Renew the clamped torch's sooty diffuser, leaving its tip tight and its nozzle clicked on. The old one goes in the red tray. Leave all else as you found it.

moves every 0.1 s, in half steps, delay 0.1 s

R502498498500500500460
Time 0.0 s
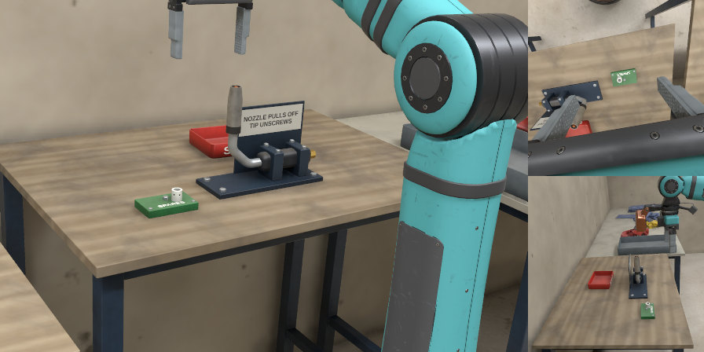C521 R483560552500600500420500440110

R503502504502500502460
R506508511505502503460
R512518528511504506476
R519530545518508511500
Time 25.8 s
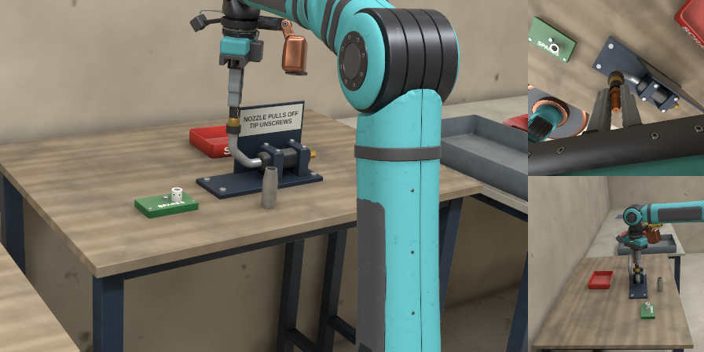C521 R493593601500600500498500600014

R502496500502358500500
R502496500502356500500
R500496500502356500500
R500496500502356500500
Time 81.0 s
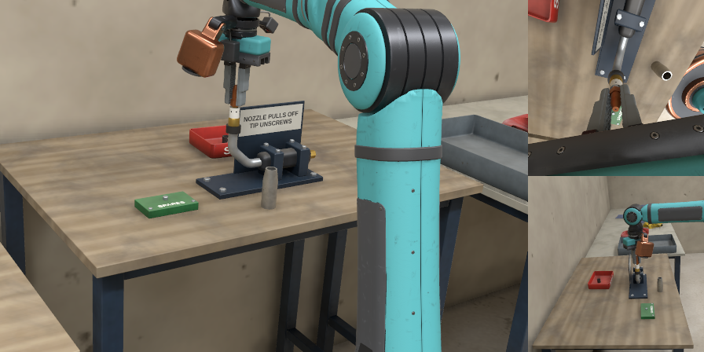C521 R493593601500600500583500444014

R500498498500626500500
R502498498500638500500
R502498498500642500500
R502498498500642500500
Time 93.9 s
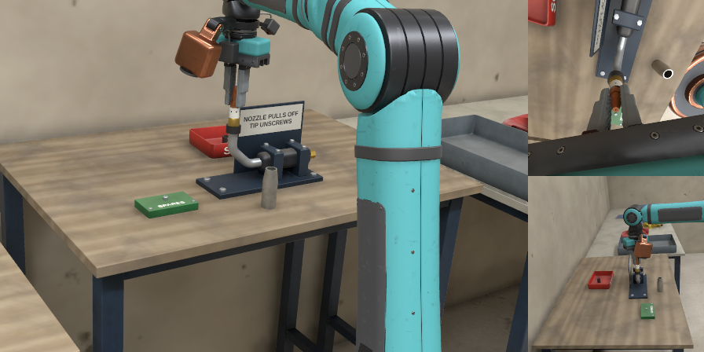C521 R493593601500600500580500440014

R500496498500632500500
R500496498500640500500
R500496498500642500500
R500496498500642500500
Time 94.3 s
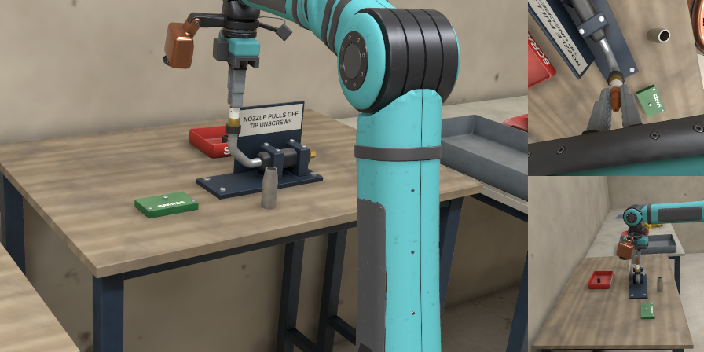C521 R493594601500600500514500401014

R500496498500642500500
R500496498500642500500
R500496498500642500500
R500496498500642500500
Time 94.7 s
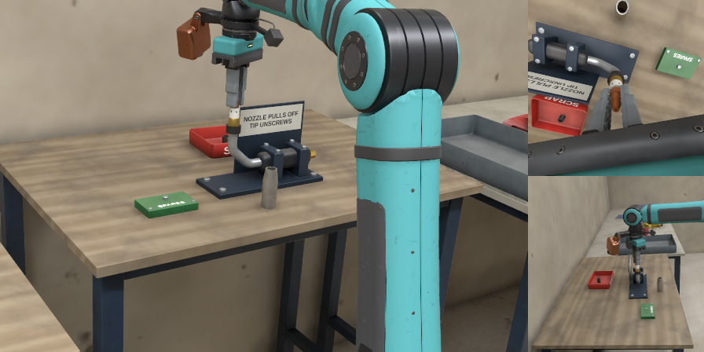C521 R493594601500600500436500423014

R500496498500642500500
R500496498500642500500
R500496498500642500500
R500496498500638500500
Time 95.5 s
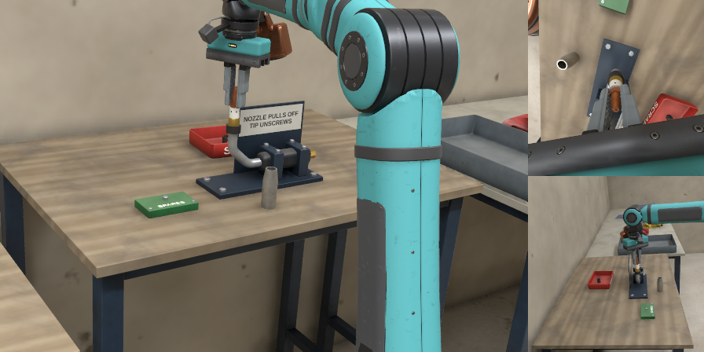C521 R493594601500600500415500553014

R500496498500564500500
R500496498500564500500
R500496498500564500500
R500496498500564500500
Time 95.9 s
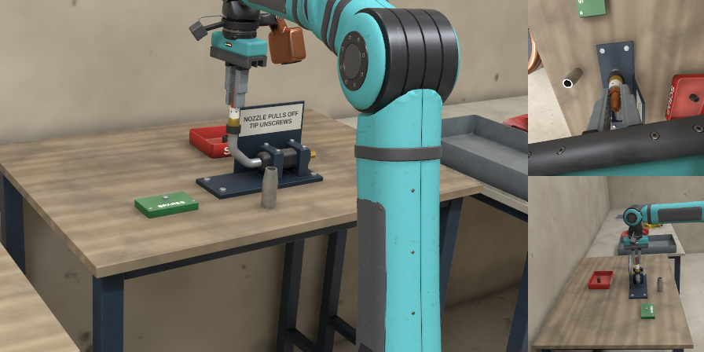C521 R493594601500600500440500580014

R500496498500566500500
R500496498500564500500
R500496498500546500500
R500496498500526500500
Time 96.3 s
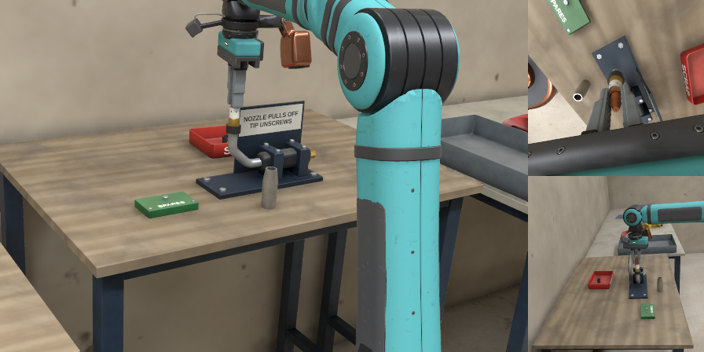C521 R493594601500600500472500596015

hold
hold
hold
R500496498500502500515
hold
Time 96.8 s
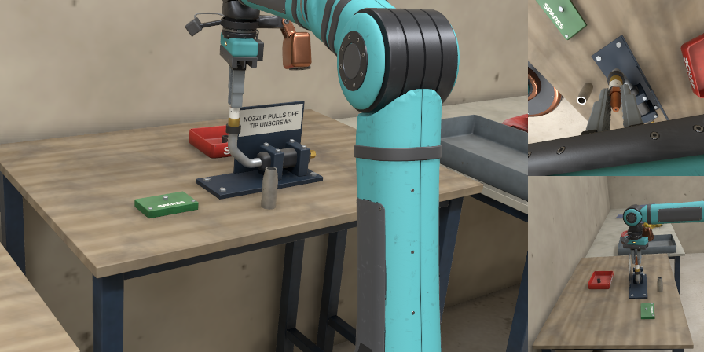C521 R493594601500600500474500597015

hold
hold
R501496496
R501484496
R499468496502500500522
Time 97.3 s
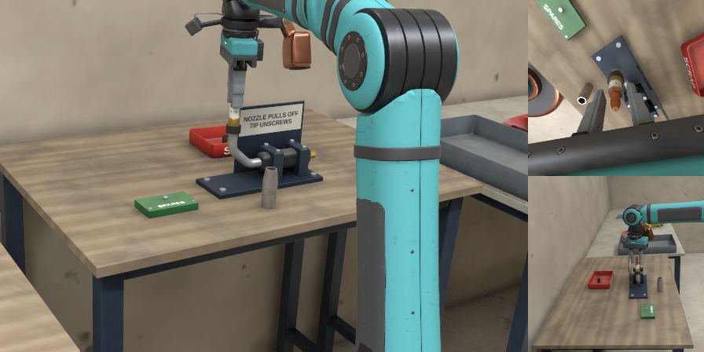C521 R493593601500600499475501597030

R500440498502498502500
R501420496504492501500
R513414481511476504500
R528424464519458504500
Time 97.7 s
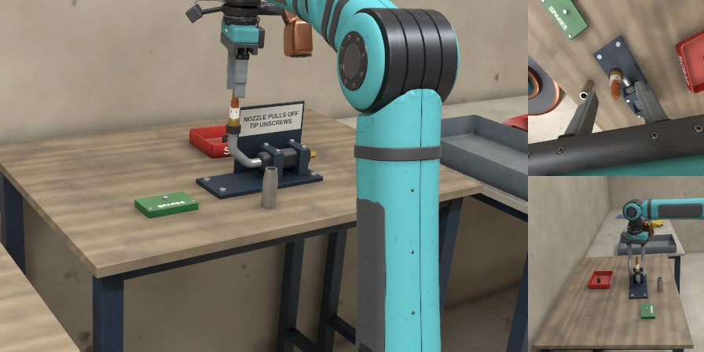C521 R493584601500600501472499596052

R547454440529436504500
R560488423539420503500
R562526419546408497500
R558556423551404490500
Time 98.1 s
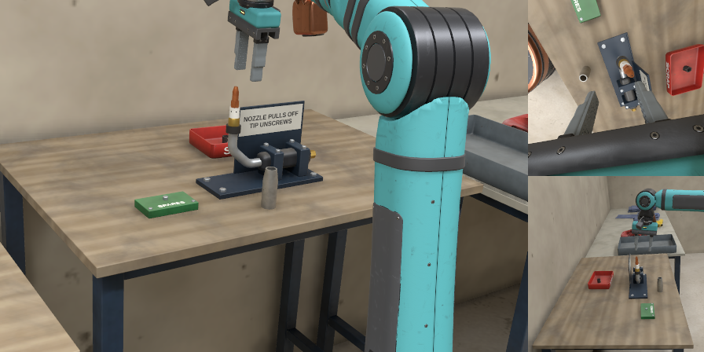C521 R502578589493598520434480573052

R551578435556402483500
R544592443559404476500
R539602450559408470500
R534608457561414466500
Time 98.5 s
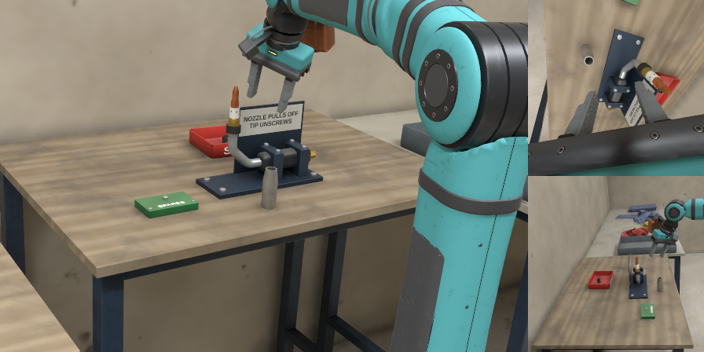C521 R509590581486590541407474525052

R526608468554426465500
R520600478547440468500
R512580488534458475500
R507556493523474483500
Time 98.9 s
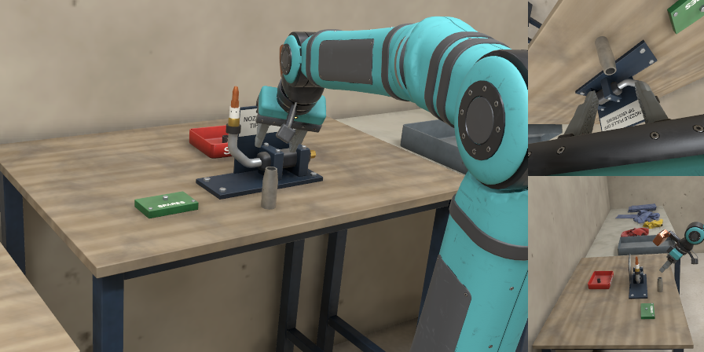C521 R513610575480576561403495476052

R503530495
hold
R500502498502498500500
hold
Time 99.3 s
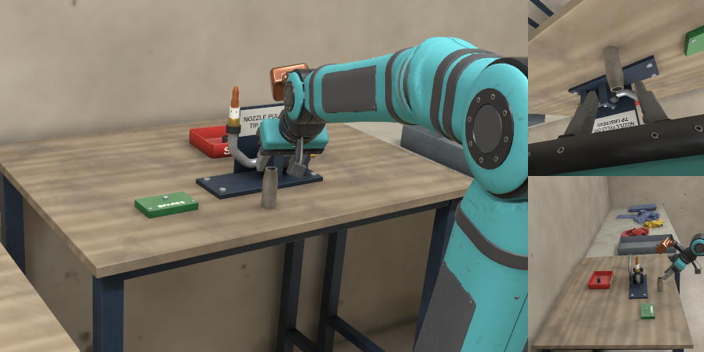C521 R514614575480574564404500470052

hold
hold
R500508502
R499522506
R496542513
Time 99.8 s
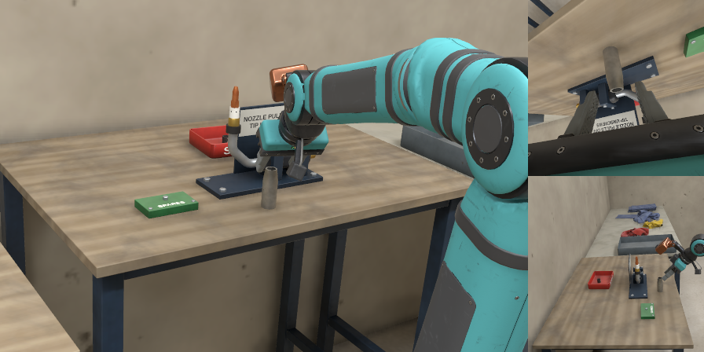C521 R514615575480574564405500470052

R496558519
R493566526
R492566530
R490558531
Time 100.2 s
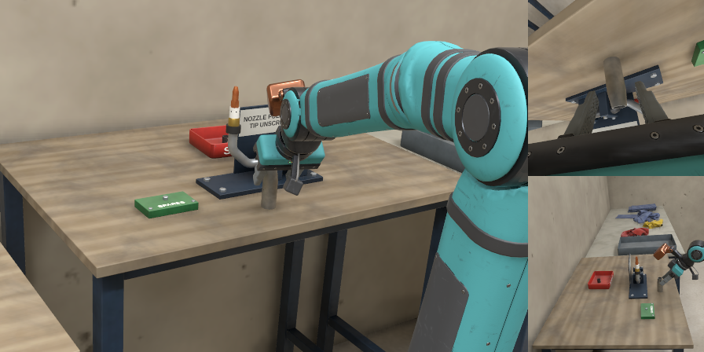C521 R512626580480574564405500470052

R491544528
R494528520
R496516513
hold
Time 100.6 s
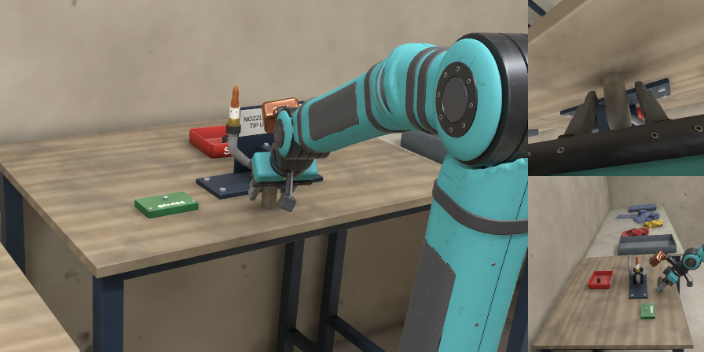C521 R511632584480574564405500470052

hold
hold
R500498498500500500460
R500498498500500500460
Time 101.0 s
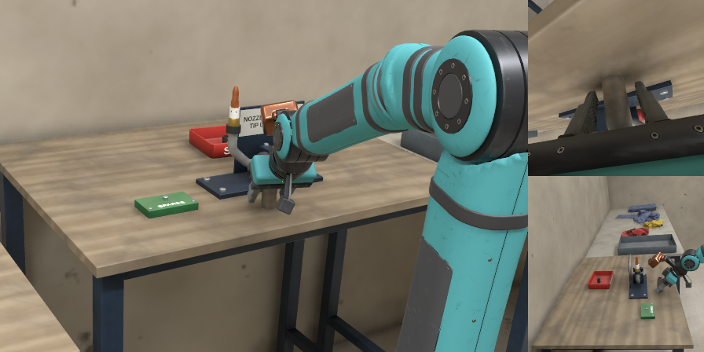C521 R511633584480574564405500470048

R500498500500500500460
R502498500500500500472
hold
hold
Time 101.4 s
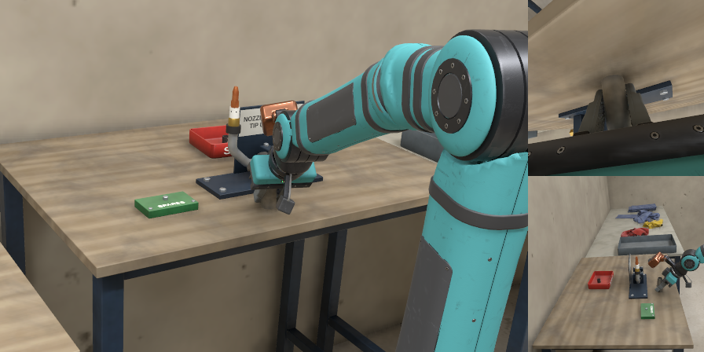C521 R511633584480574564405500470028

hold
R500484498
R500468498
R500434498
R500404500
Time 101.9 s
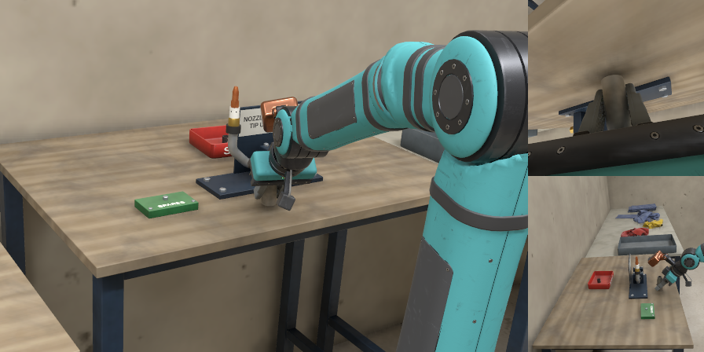C521 R511627584480574564405500470028

R496380503500498500500
R493366505500496500500
R488362511
R483360516502496500500
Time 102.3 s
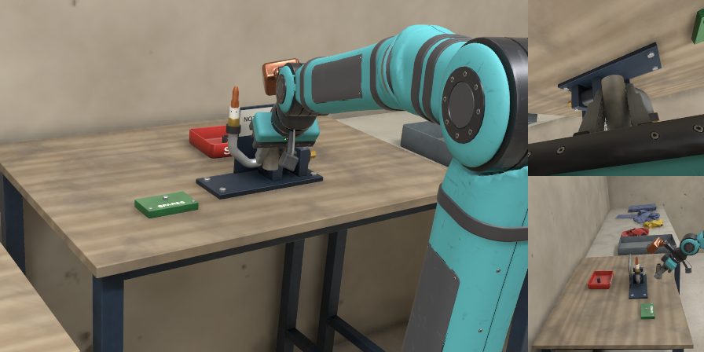C521 R510605586479574564405500468028

R474364523502494500500
R466368533
R456378545500494500500
R446388555
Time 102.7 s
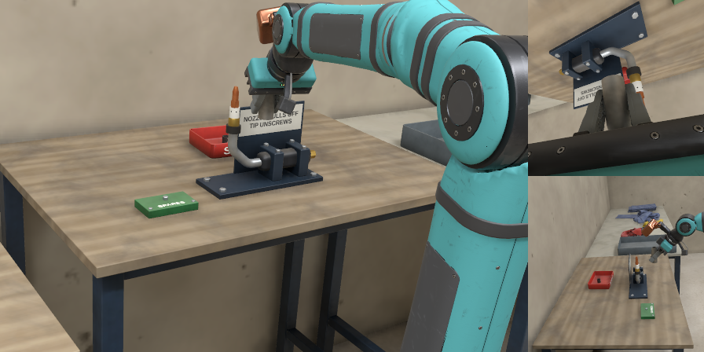C521 R505586591477574563406500466028

R437406565500496502500
R434426568
R446466555502496502500
R461506538
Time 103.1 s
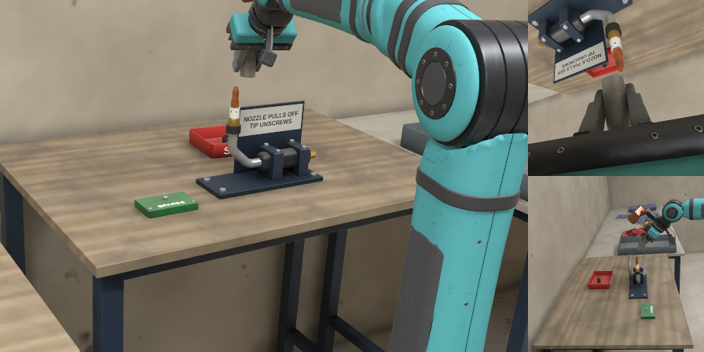C521 R494573602476574563407500464028

R479540518
R491558508
R498556500500500500500
R500546498
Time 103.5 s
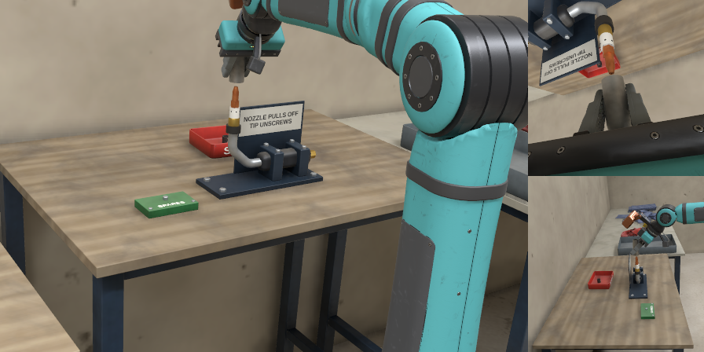C521 R491583605475574563407500463028

R502526498
R502512498
hold
hold
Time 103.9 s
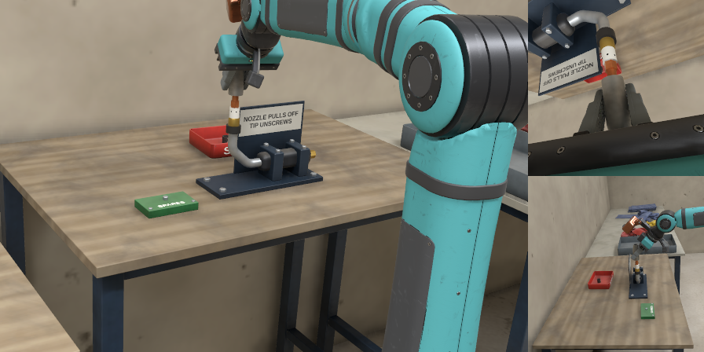C521 R491585605475574563407500463028

hold
R499508496
R499520496
R501528494
R501528496
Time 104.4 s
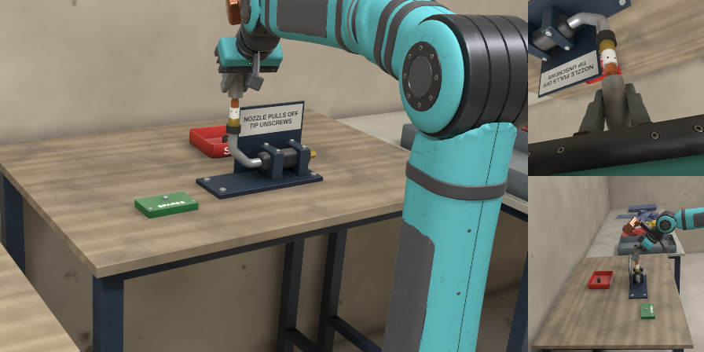C521 R491588605475574563407500463028

R501524496
R499518496
R500510498
hold
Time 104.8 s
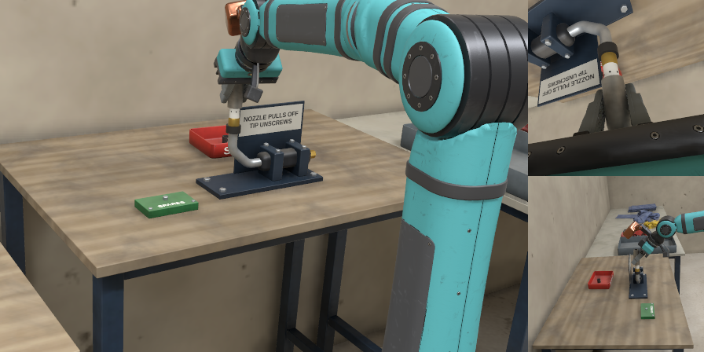C521 R491592604475574563407500463028

hold
hold
hold
R502508498
R502518498
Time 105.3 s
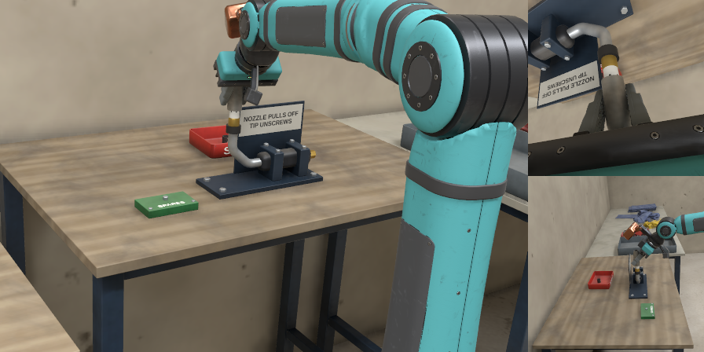C521 R491593604475574563407500463028

R502526498
R500526498
R500522498
R499522496
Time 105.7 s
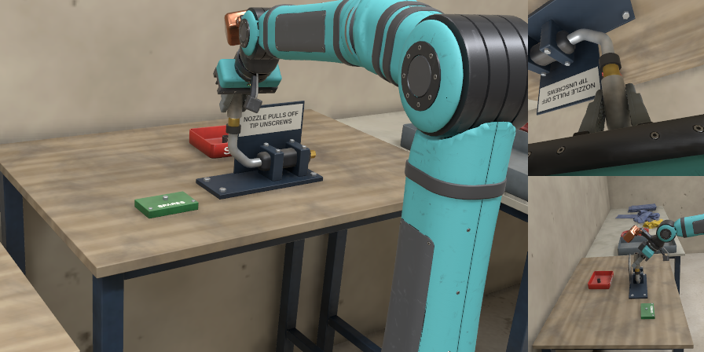C521 R491597604475574563407500463028

R501522496
R500526498
R500526498
R500528498
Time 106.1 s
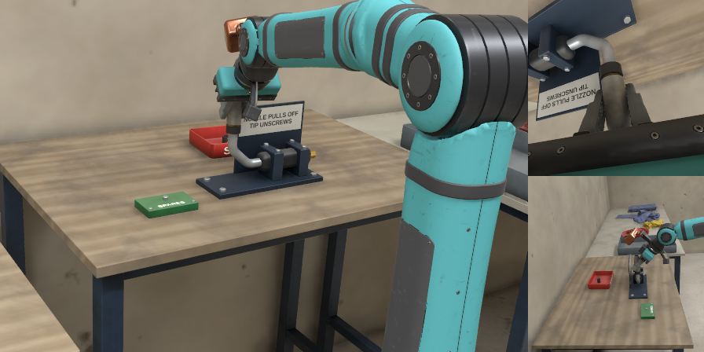C521 R491600604475573564407500463028

R500526498
R500522498
R500516498
R500510498
R500504498
R500498498
R500494498
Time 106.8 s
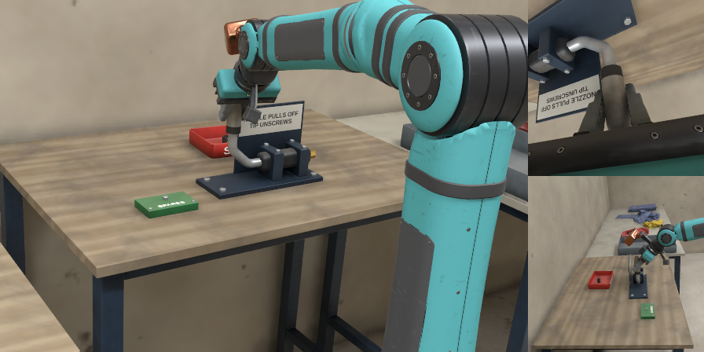C521 R491600604475573563407500463028

R500492498
hold
hold
R499494496
R499498496500500500524
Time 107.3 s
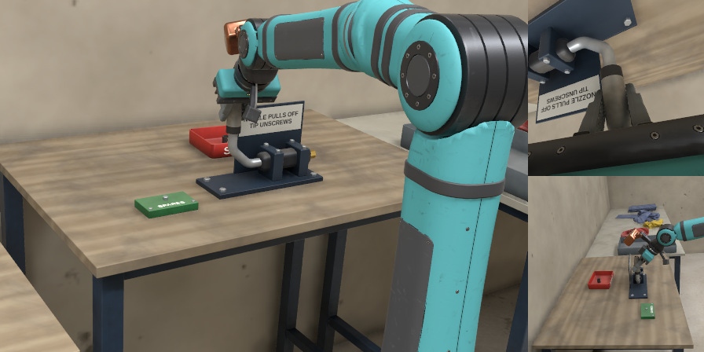C521 R491600604475574563407500463028

hold
hold
hold
hold
R504488489
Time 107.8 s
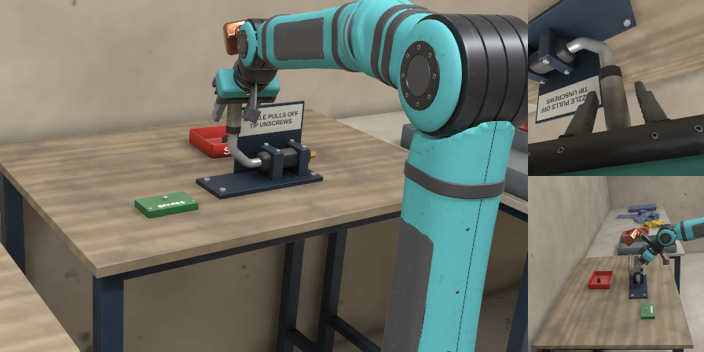C521 R491600604475574563407500463052

R508474478
R515448460
R520428447500500500538
R525412438
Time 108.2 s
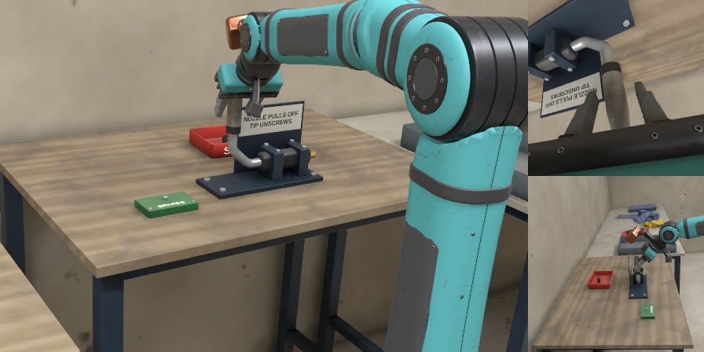C521 R494592598475574563407500463069

R525410438
R521424449
R515444462
R508466480
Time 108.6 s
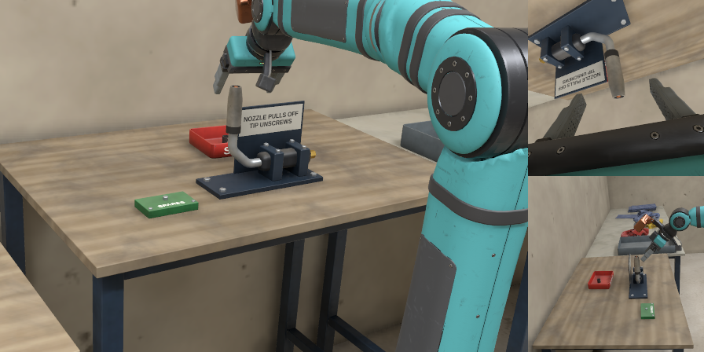C521 R497581590475574563407500463090

hold
R501492496
hold
hold
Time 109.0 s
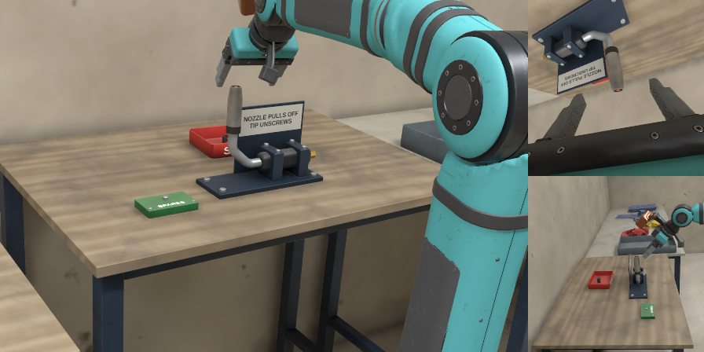C521 R497579589475574562407500463090

hold
hold
hold
hold
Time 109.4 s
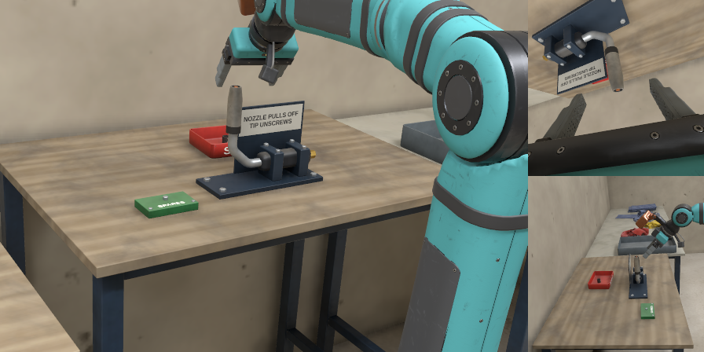C521 R497579589475574563407500463090

hold
hold
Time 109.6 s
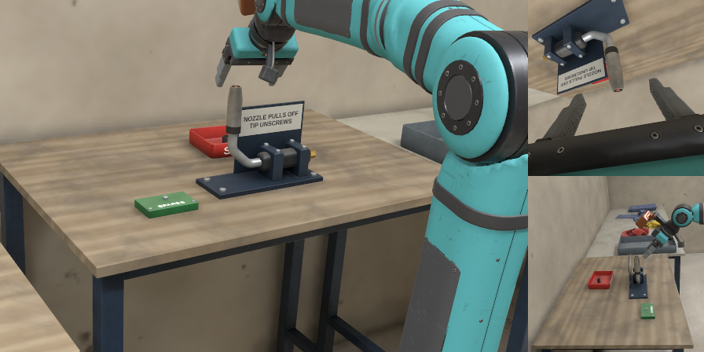C521 R497579589475574563407500463090

hold
hold
hold
hold
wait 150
done
